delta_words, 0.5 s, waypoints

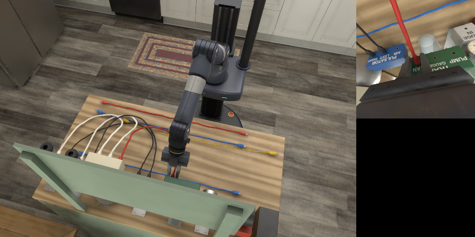R -34 1158 460, -13 87 -48, 97 0 -25, 25. Base. Camera 1288, -1 84 54, 100 1 0

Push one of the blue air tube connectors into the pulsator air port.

R right 10 up 18 away 19 tipnear 1 ccw 1 close 1 B500500500
